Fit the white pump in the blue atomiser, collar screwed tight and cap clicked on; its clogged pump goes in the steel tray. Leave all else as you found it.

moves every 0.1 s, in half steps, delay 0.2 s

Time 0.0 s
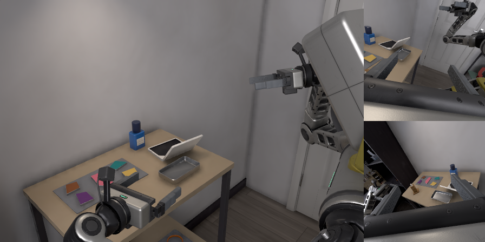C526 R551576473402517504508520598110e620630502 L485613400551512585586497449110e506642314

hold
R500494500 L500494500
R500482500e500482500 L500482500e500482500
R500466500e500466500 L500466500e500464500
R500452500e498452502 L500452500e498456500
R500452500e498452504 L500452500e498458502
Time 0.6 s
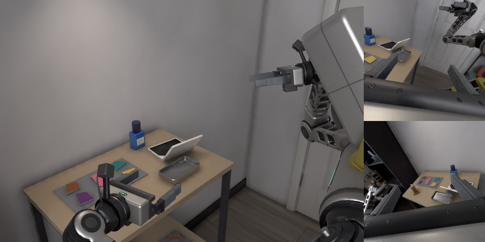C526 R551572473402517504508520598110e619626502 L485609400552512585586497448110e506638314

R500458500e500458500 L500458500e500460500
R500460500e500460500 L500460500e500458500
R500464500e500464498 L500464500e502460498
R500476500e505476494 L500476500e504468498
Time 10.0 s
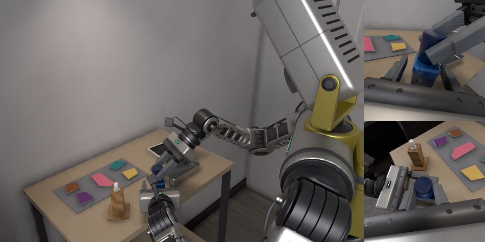C526 R479638442432565467456500590033e569638494 L481649449486517598599500514070e518653331

L500500500500500500460
L500500500500500500460
L500500500500500500490
L500500500500500500490
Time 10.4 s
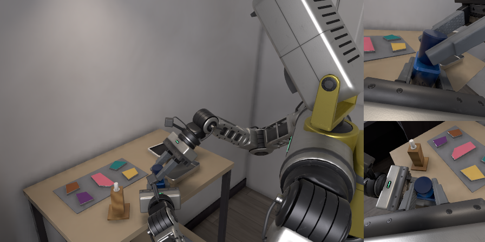C526 R479638442432565467456500590033e569638494 L481649449486517598599500514040e518653331

L500500500500500500490
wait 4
R500500502 L500506500
R500492502 L500510500
R500482502
R500468502
R500448500 L500510498
R502438502 L500514496
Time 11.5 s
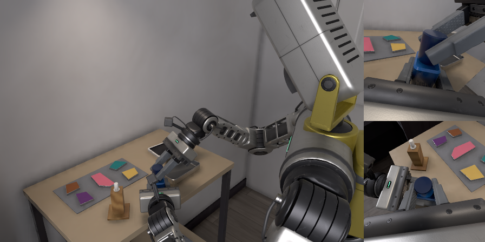C526 R479633442432565467456499590033e568637494 L481649449486517598599500514040e518654331

R507464507 L500502498
R515476514 L500500498
R535492534
R556510556
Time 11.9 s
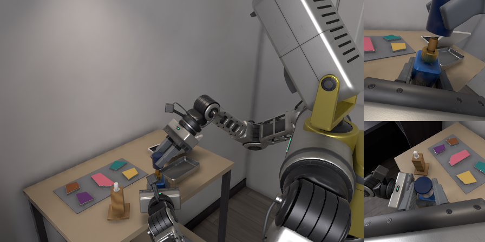C526 R481626443432565467456500590032e565633496 L481649449486517598599500514040e518654331

R571528570e607508539
R575538574
R577544574
R577548574
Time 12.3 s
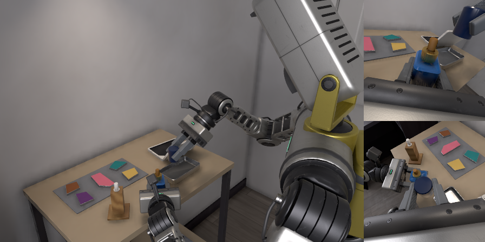C526 R495631458432565467456500590032e586634504 L481649449486517598599500514040e518654331

R573550572
R569550568
R564550563e608428507
R558550556e586458487
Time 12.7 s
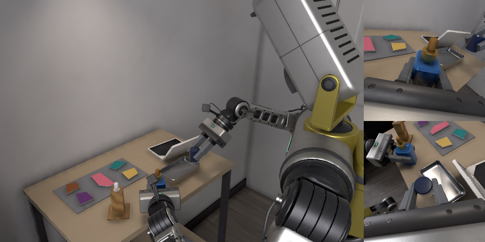C526 R511641473432565466456500590032e616624509 L481649449486517598599500514040e518653331

R549548547e564500468
R538544536
R526536525
R513528513
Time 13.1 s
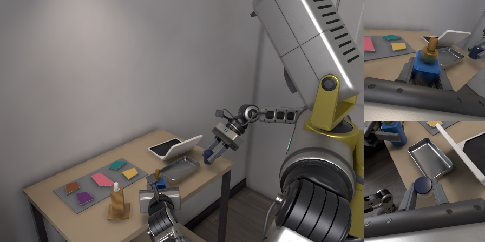C526 R523652484432565466456500590032e632620504 L481649449486517598599500514040e518653331

R506520505
R502510500
hold
hold
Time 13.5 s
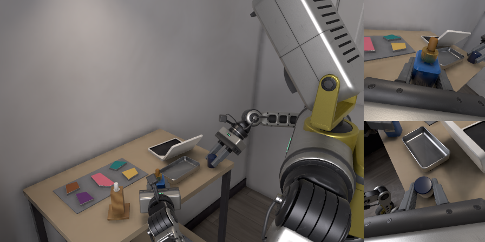C526 R524655485432565467456500590032e634621502 L481649449486517598599500514040e518653331

R500500500500498500522
hold
R500500500500500500500
hold
R500496500
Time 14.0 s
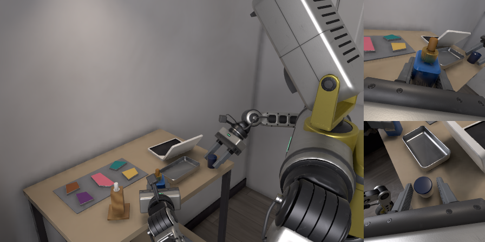C526 R524655485432565466455500589054e633621502 L481649449486517598599500514040e518653331

R504474500
R506450501
R493428487
R477416471
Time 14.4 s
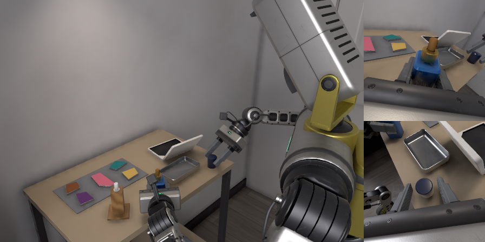C526 R525648485432565466455500590054e634619503 L481649449486517598599500514040e518653331

R471434469500502500500
R473458473500504498500e464446538
R472470477500504498500e464440536
R472474483500508498488e460480522
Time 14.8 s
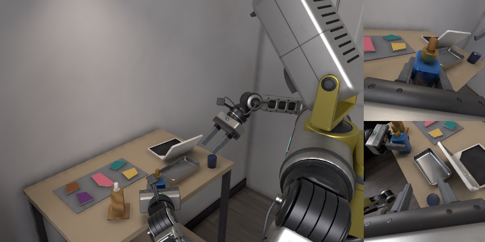C526 R519635479432566467457500590054e627609512 L481649449486517598599500514040e518653331

R467480493502516496500e447534509
R462484500503524492500
R458486498503532488500
R455482489504544484500
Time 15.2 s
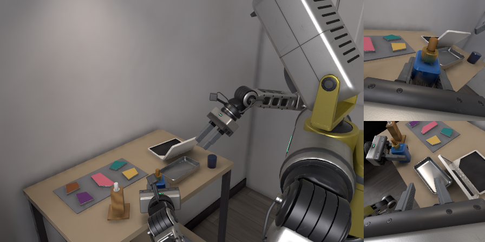C526 R512631477432569476467500595042e615612515 L481649449486517598599500514040e518654331

R456478481502554480500
R473478469500564478500 L500500500
R494482457499568476500e344482476
R498484462498562478500e369452480
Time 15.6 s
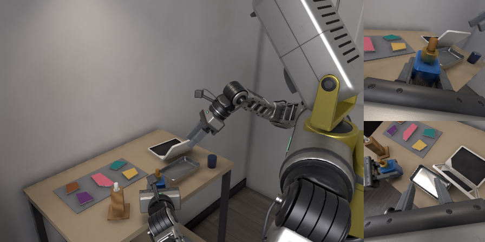C526 R504627473439579503506501600042e584622511 L481649449486517598599500514040e518654331

R493488473496556479500e396444479
R481492472490558481500e408422478
R471492467486566478500e412394477
R466492462482574478500e419400465
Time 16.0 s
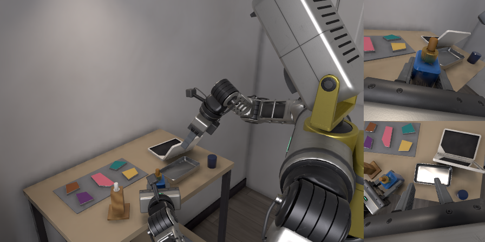C526 R501624465462589525555500584042e559609507 L481649449486517598599500514040e518654331

R464492458480576482500e430418455
R463498454477576486500e444428456
R461502454475576487500e458436457
R461508454473576493500e471444465
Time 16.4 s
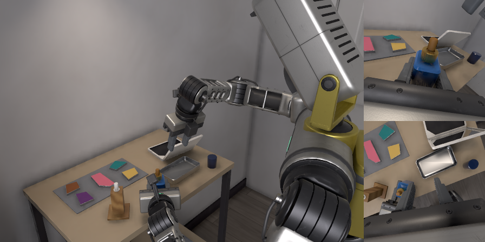C526 R494623456487596526588500547042e543590498 L481649449486517598599500514040e518654331

R459516453472576497500e477450467
R460530456472574499500e483474474
R464540462474568503500
R478554476481546504500
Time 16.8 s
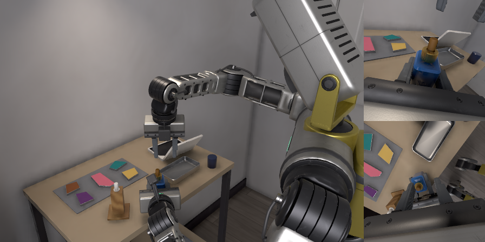C526 R485627446501600509600500491042e537580490 L481649449486517598599500514040e518653331

R489560489492522503500
R496550496498508502500
R500534498
R500516500
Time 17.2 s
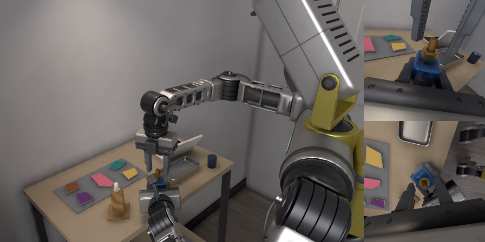C526 R482639443501600500595500469042e536586490 L481649449486517598599500514040e518653331

R500506502500500500460
R500500502500500500460
R502500500500500500466
hold
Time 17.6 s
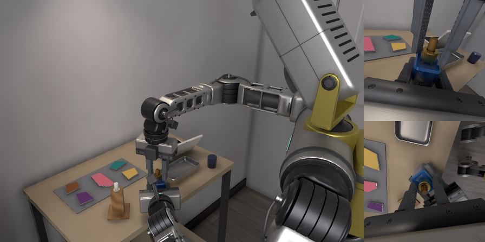C526 R482641443500600500595500469024e536587490 L481649449486517598599500514040e518653331

hold
R500500500
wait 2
R500500500500454500500
R500500500500408500500
R500500500500392500500
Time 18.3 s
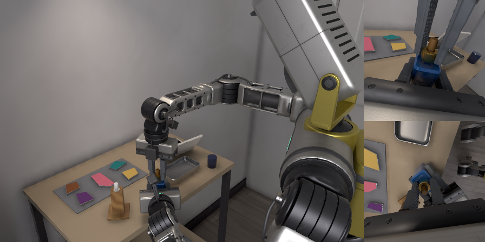C526 R482641443500600500598500482024e536588490 L481649449486517598599500514040e518653331

R500500500500392500500
R500500500500392500500
R500500500500392500500
R502500500500392500500
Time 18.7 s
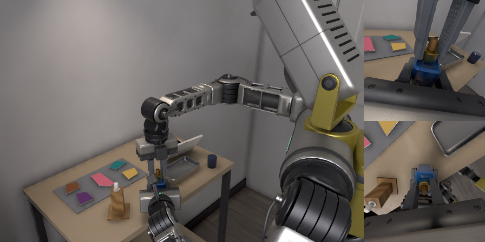C526 R482641443500600500581500559024e536588490 L481649449486517598599500514040e518653331

R502500500500392500500
R502500500500392500500
R500500500500392498500
R500500500500392498500
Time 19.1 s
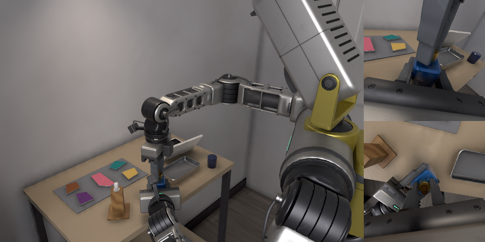C526 R482641443499600500512500599024e536588490 L481649449486517598599500514040e518653331

R502500502500392500500
R502500502500392500500
R502500502500392498500
R500500502500392498500
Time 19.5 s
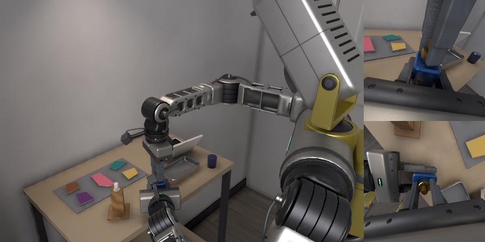C526 R482641443499600500436500577024e536588490 L481649449486517598599500514040e518653331

R500500502500392500500
R500500502500392500500
R500500502502392500500
R500500502502392500500
